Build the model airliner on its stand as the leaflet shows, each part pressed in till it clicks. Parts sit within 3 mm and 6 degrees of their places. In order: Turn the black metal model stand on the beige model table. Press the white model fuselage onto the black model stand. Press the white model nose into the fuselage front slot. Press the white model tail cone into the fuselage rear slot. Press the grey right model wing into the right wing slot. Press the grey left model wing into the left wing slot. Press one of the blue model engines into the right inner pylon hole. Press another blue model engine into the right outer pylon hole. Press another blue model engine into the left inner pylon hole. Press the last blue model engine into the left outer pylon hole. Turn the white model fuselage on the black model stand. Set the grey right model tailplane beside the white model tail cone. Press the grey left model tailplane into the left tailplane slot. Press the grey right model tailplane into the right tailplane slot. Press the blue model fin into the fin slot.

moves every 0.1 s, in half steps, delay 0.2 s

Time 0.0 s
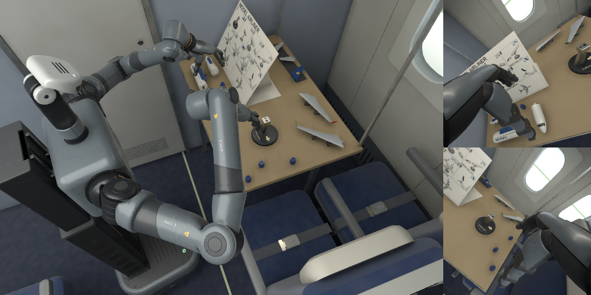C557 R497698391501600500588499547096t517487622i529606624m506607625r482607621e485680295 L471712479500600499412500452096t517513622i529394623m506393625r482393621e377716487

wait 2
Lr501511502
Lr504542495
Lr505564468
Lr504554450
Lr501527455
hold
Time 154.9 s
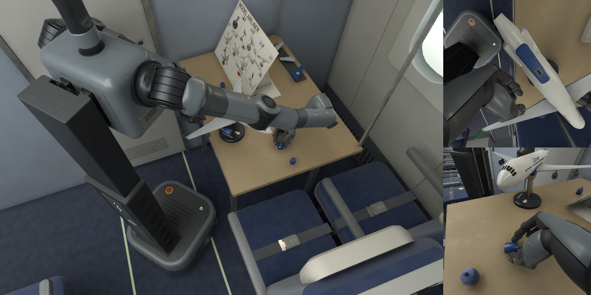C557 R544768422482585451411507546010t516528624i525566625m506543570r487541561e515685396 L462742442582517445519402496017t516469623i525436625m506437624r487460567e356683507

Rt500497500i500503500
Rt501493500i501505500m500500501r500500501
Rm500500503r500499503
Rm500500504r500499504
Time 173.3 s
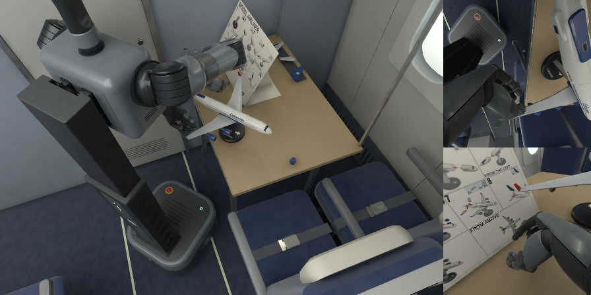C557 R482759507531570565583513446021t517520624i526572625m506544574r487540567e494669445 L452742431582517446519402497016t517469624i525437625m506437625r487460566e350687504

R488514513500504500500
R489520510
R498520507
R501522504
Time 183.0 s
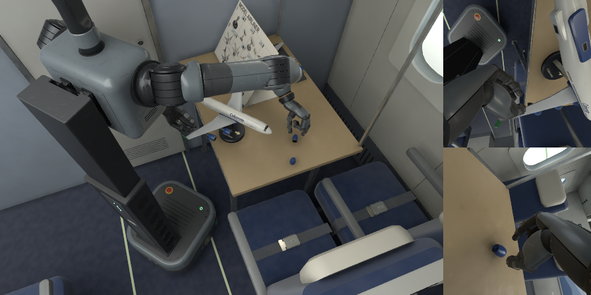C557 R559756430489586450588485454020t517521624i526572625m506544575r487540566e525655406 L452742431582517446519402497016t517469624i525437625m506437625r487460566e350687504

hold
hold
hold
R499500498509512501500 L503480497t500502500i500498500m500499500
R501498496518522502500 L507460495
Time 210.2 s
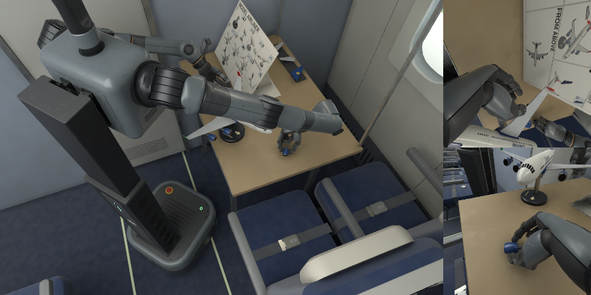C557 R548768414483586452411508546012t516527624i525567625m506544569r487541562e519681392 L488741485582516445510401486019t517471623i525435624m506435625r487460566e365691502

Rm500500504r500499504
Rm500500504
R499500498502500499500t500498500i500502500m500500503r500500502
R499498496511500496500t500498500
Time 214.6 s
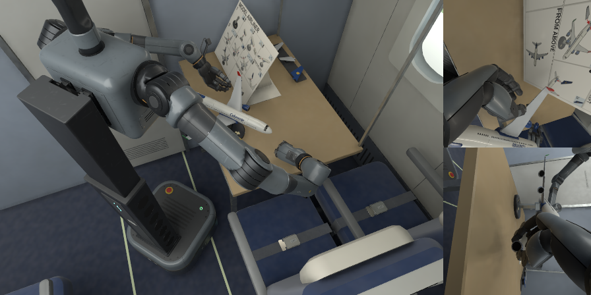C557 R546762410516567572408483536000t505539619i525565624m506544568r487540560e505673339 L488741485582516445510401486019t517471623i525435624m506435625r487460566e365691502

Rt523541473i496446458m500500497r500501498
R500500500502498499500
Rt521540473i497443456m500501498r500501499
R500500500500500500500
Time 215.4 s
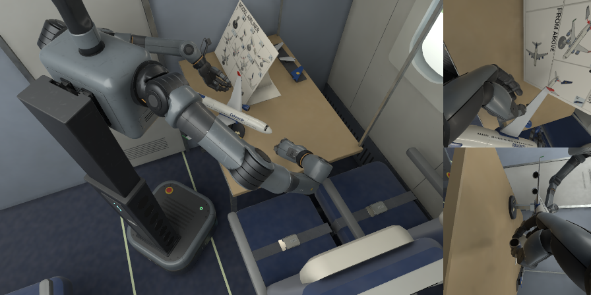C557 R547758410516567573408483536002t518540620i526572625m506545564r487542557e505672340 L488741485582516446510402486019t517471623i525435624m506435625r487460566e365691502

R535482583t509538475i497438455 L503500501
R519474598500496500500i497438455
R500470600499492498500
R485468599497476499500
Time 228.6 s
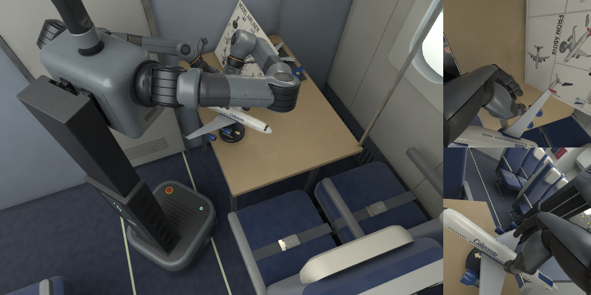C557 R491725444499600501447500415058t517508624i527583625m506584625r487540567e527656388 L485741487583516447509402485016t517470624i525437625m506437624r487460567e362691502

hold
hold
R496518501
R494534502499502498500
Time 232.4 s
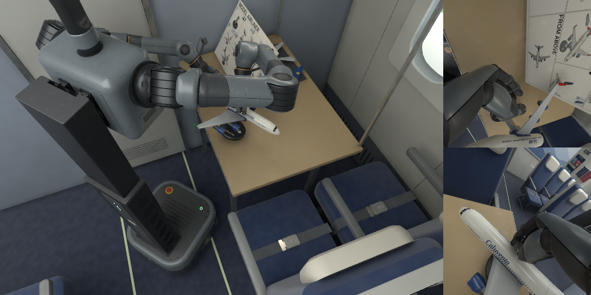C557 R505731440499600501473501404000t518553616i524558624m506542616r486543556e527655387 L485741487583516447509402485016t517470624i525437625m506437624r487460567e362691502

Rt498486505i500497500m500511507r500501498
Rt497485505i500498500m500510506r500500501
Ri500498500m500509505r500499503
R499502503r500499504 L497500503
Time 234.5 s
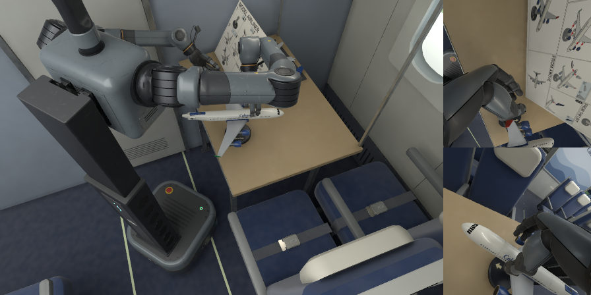C557 R515728440500600500502500400058t517509624i527584625m506584624r487540567e527651388 L477740506583516447509402485017t517470624i525437625m506437624r487460567e356689504

R499538496499500498500
R501532497
R500526500
R499522498t500503500i500498500m500497500
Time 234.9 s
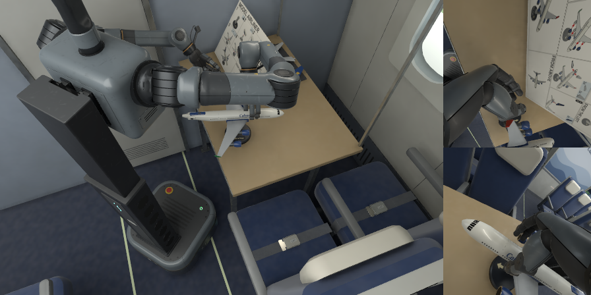C557 R515734440501600500502500400058t517509624i527584625m506584624r487540567e527654389 L477740506583516447509402485017t517470624i525437625m506437624r487460567e356689504

R499516498t500505500i500495500m500495500
R500508500
Rt500504500i500495500m500495500
Rt500504500i500495500m500495500
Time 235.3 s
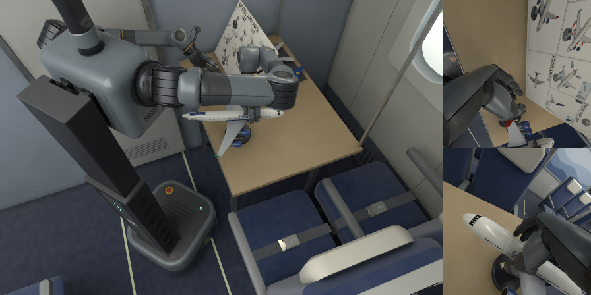C557 R515738440501600500502500400052t517512624i527581625m506581624r487540567e527656389 L477740506583516447509402485017t517470624i525437625m506437624r487460567e356689504

Rt500504500i499495500m500495500
Rt500504500i499494500m500495500
Rt500504500i499494500m500495500
Rt500504500i500499500m500501500
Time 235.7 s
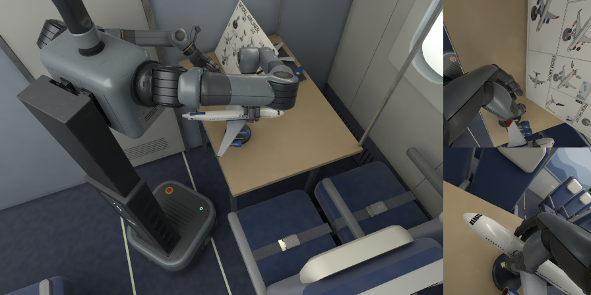C557 R515739440501600500502500400042t517517624i526575625m506575624r487540567e527656389 L477740506583516447509402485017t517470624i525437625m506437624r487460567e356689504

Rt500504500
Rt500505499i500495499m500497499
Rt501514497i499489498m500491498r500500497
Rt502522494i499484496m500486496
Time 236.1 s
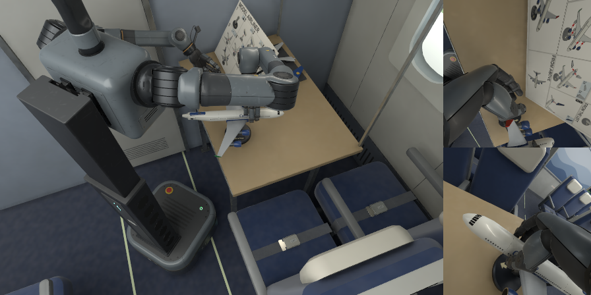C557 R515738440501600500502500400039t517520624i526575625m506575625r487540567e527656389 L477739506583516447509402485017t517470624i525437625m506437624r487460567e356689504

Rt502524493i499483496m500487496r500500497
Rt502525493i499483496m500487496r500500497
R501500502r500500497
R511498500500496500500r500500497
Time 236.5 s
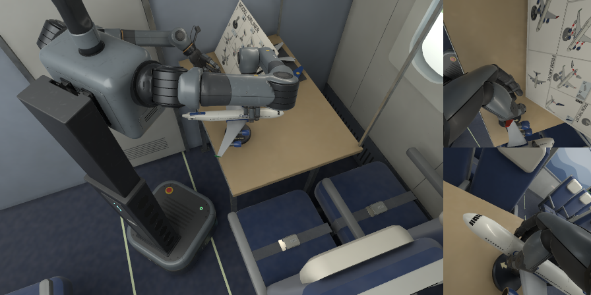C557 R515739440501600500502500400035t517521623i526572625m506573624r487540564e527656389 L477739506583516447509402485017t517470624i525437625m506437624r487460567e356689504

R523496500500492500500r500500497
R543496501502490499500
R558496500502486499500t506526493i499485496r500501497
R563496498499484498500
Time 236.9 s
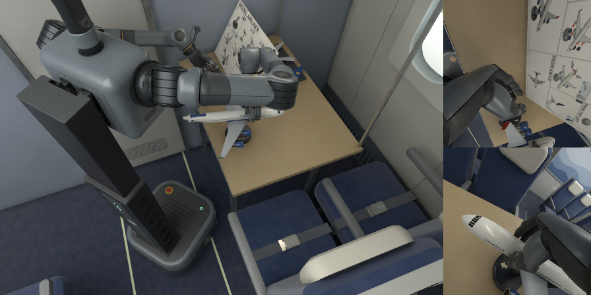C557 R519738440500600500507500400035t513521623i526571625m506573624r487540560e527655389 L476739506583516447509402485017t517470624i525437625m506437624r487460567e356689504

R563496498499484498500
R563494498499484498500r500501499 L502500499
R563496498499484498500
R565496497501484497500
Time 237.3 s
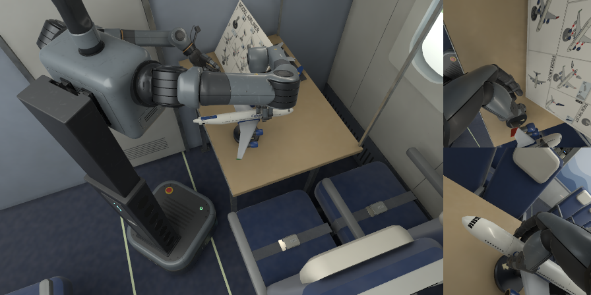C557 R530738440500600500519500402035t516520624i526571625m506571624r487541558e527653388 L477739506583516447509402485017t517470624i525437625m506437624r487460567e356689504

R565494497501482497500
R565494497499482498500
R563494498499482498500
R561494499501482497500
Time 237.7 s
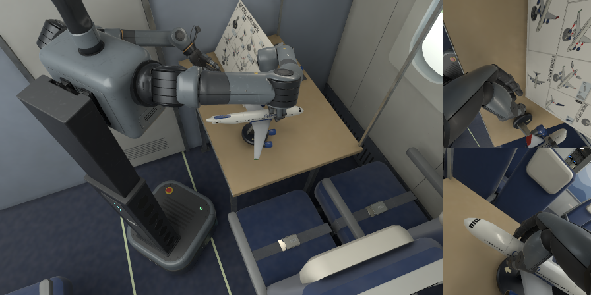C557 R543739440500600500531501405035t517520624i526571625m506570624r487542557e527651387 L477739506583516447509402485017t517470624i525437625m506437624r487460567e356689504

R563496498501482497500 L500500500
R563496498499482498500
R559498498499482498500
R546500498501486497500
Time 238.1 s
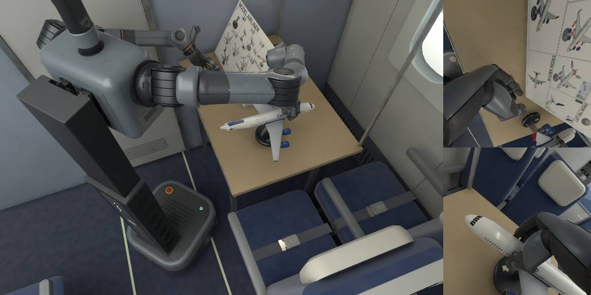C557 R553738440500600501541501409035t518519624i526571625m506570624r487542557e527650387 L477739506583516447509402485017t517470624i525437625m506437624r487460567e356689504

R535502498501490497500m500491497r500501499
hold
hold
hold
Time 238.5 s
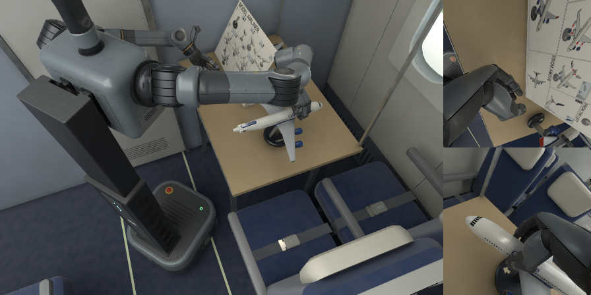C557 R561739440500600501549501413035t518519624i526571625m506570624r486543556e527650387 L477739506583516447509402485017t517470624i525437625m506437624r487460567e356689504

R509498497
R507498495t501527492
R501498496500496494500
R490496495502492487500
R485496495502490482500
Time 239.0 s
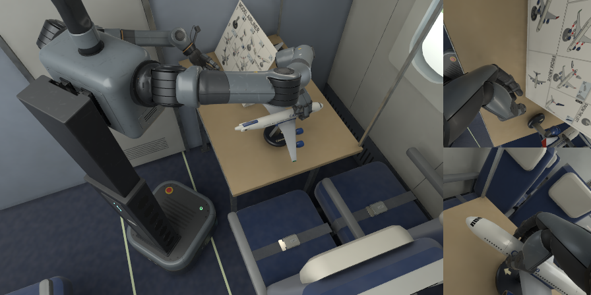C557 R560739440502600502550500414035t518519624i526571625m506569624r486543556e527650386 L477739506583516447509402485017t517470624i525437625m506437624r487460567e356689504

R483496494502490482500
R487498494503492484500t500528493i499486497
R490498495502492487500 L502500499
R496500495501494491500
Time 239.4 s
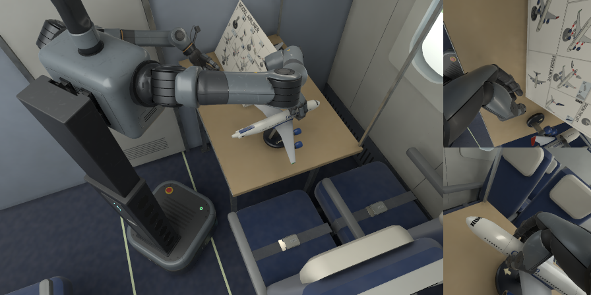C557 R556738440513599505555496417035t518519623i526571625m506570624r486543556e527648384 L477739506583516447509402485017t517470624i525437625m506437624r487460567e356689504

hold
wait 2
Rt499514497i500493498m500496499
Rt500501500i500500501m500499500
Rt500499500i500501500m500501500
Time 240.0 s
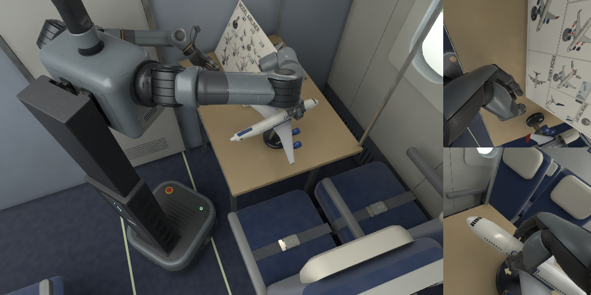C557 R555738439516599505556496417036t518517624i526571625m506569624r486543556e527648383 L477739506583516447509402485017t517470624i525437625m506437624r487460567e356689504

Rt500499500i500502500m500502500
R503500497499500498500t500499500i500503500m500503500
R501500497t500499500i500503500m500504500
Rt500495500i501509500m500509501r500499504
Rt500490499i501512499m500513500r500497506
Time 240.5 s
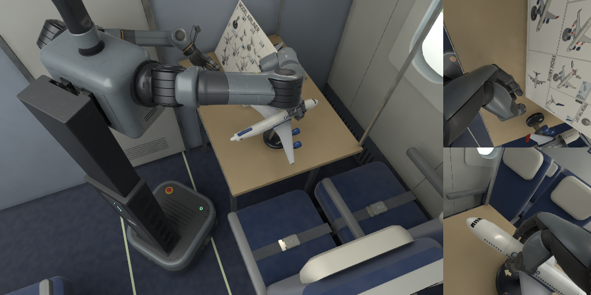C557 R556738439516599505556495417042t518514624i526574625m506572624r486543556e527648383 L477739506583516447509402485017t517470624i525437625m506437624r487460567e356689504

Rt499490499m500511500r500497507
Rt499496500m500507500r500499506
Rt499501500i500502500r500500505
hold
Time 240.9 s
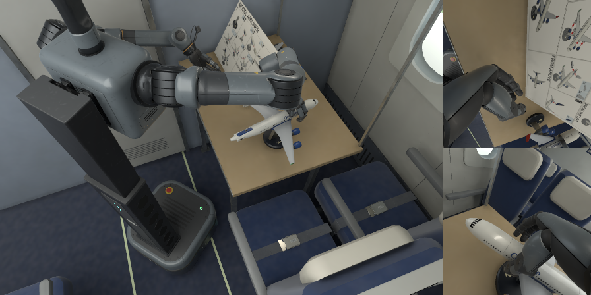C557 R556738439516599505556495417064t517504623i527585624m506585624r487540563e527648383 L477739506583516447509402485017t517470624i525437625m506437624r487460567e356689504

R500488500 L498494488
R500470500 L492486467500502500500
R500454500 L486478443500506500500
R499446498498500501500 L482468421500512500500
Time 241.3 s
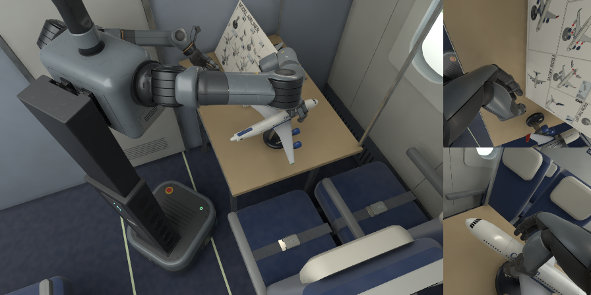C557 R556735439517599505556495417062t517507623i527586625m506586624r487540567e527646382 L476738503583516446509402485017t517470624i525437625m506437624r487460567e354688504

R494438500497494499500 L479462408500518500500
R489428506499482496500 L479462403500520500500
R479418512500470494500 L480462405500520500500
R463408522498460490500 L480460405500520500500
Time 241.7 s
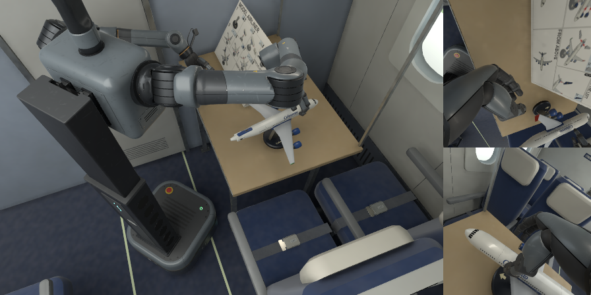C557 R555724439517598505559494420062t517507623i527586625m506586624r487540567e526640378 L473732487577516439508402484017t517470624i525437625m506437624r487460567e350686505

R451404529498452488500 L480460405500522500500
R442406534498448488500 L479460403498522501500
R442414534496448489500 L479462403498520501500
R447428530496448489500 L481462402500520500500
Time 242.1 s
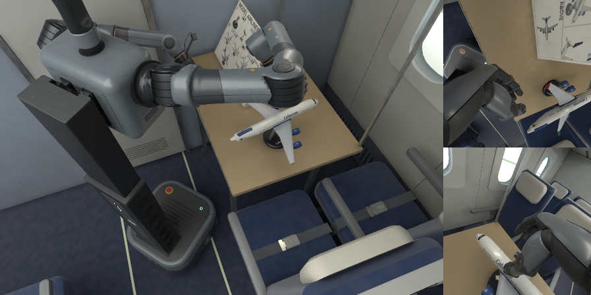C557 R547704444522597510580487442062t517507623i527586625m506586624r487540567e524631371 L468724465567516428505402483017t517470624i525437625m506437624r487460567e351684507

R461448523498456490500 L483464408500520500500
R478470515500468494500 L484466414500518500500
R489488506499480496500 L486470428499512498500
L489478447499506498500
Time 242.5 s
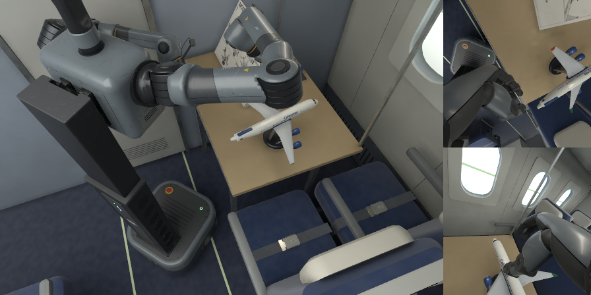C557 R536690450526595517595479475062t517507623i527586625m506586624r487540567e521626366 L464715442555516418503402482016t517470624i525437625m506437624r487460567e356683508

L493486469
L496494489
hold
hold
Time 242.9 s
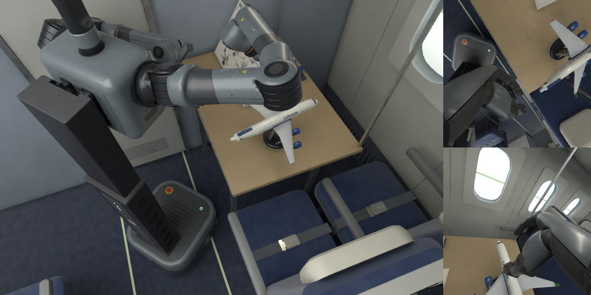C557 R536689451526595517595478479062t517507623i527586625m506586624r487540567e521626365 L462712434553516417501402482016t517470624i525437625m506437624r487460567e358683508

hold
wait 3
R499498498
hold
R500500500
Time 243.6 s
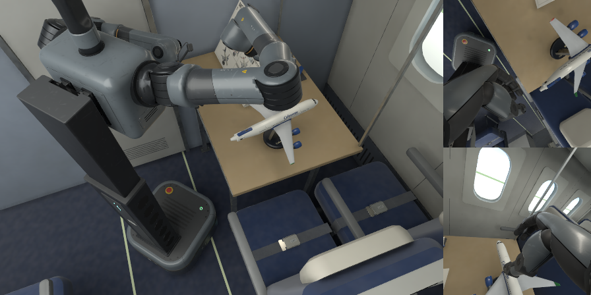C557 R536689451526595517595478479062t517507623i527586625m506586624r487540567e521625365 L462712435553516417501402482016t517470624i525437625m506437624r487460567e358683508

hold
hold
L502500499e494534479
Le488566455
Le485576442
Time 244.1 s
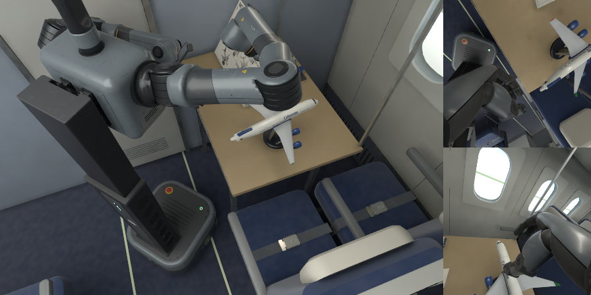C557 R536689451526595517595478479062t517507623i527586625m506586624r487540567e521626365 L462712435553516417501402482016t517470624i525437625m506437624r487460567e357685506

R499498498 L500498500e489574434
Le492570426
Le495566423
L503500501e499560417
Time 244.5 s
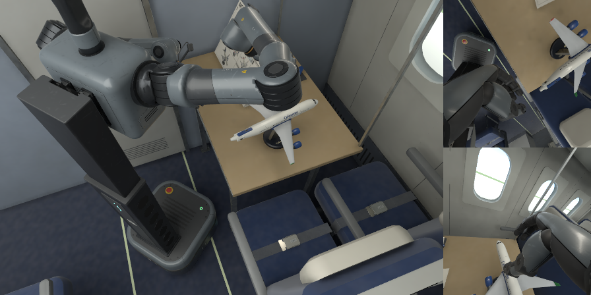C557 R536689451526595517595478479062t517507623i527586625m506586624r487540567e521625365 L462712434553516416502402482016t517470624i525437625m506437624r487460567e355701492

Le504556413
Le507548410
L500498500e509536424
Le505516462
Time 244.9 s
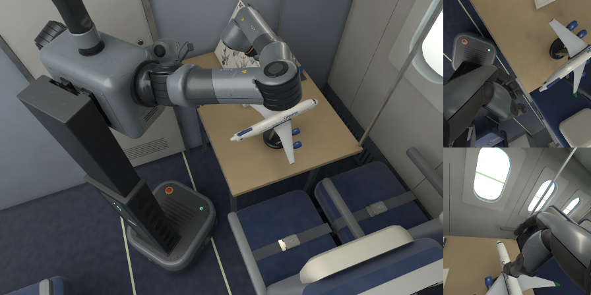C557 R536689451526595517595478479062t517507623i527586625m506586624r487540567e521625365 L462712435552516416501402483016t517470624i525437625m506437624r487460567e355713474

hold
hold
B500500502
B500500513
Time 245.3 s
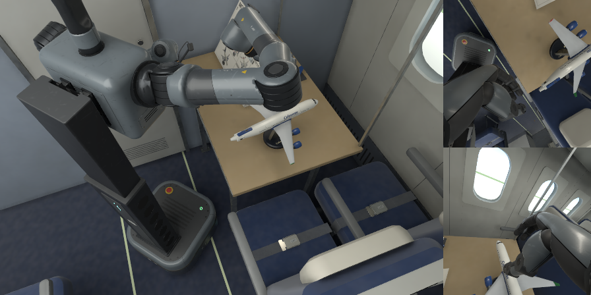C557 R536689450526595517595478479062t517507623i527586625m506586624r487540567e521625365 L462712434553516416501402483016t517470624i525437625m506437624r487460567e356715469

B500500531
R499500503 L498500501500498500500 B500500550
R496500506 B500500561
B500500563
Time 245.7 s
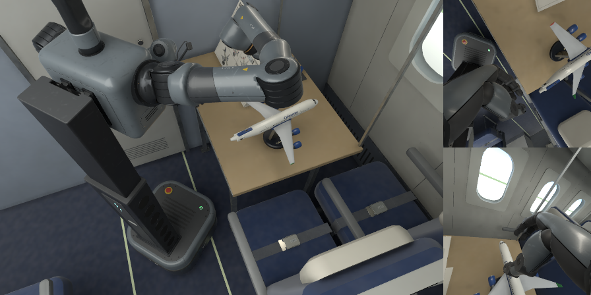C557 R533689458525595519596478484062t517507623i527586625m506586624r487540567e523625374 L460712438557516420503402482016t517470624i525437625m506437624r487460567e351715466

R497498503 B500500556
B500500542
B500500522
R504500494 B503500505
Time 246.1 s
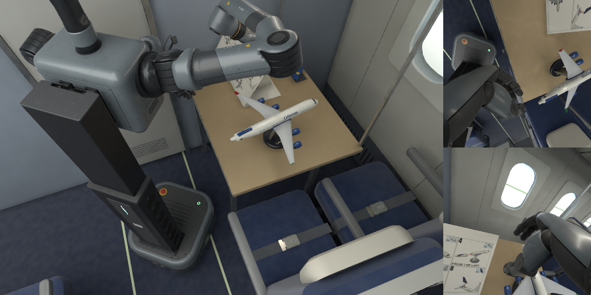C557 R518689484521595523597478503062t517507623i527586625m506586624r487540567e525626397 L451712450572515432506402484016t517470624i525437625m506437624r487460567e340715457

R504500494 B513500497
B526500497
B539500500
B550500501
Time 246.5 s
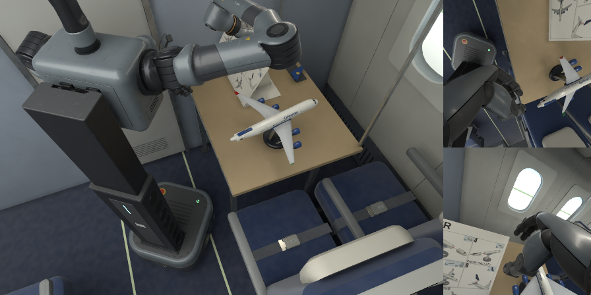C557 R519688485521595524597478503062t517507623i527586625m506586624r487540567e527625402 L452712452572516433506402483016t517470624i525437625m506437624r487460567e341715462

B558500501
L502502506 B562500500
B562500500
B560500500
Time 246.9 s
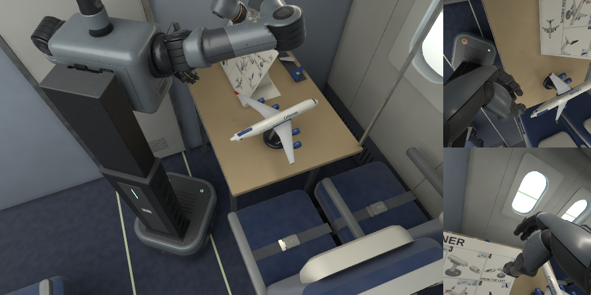C557 R526689508521595523597478504062t517507623i527586625m506586624r487540567e533625424 L458712475572516433506402484016t517470624i525437625m506437624r487460567e348715484

B555500499
B547500499
B536500499
B523500500
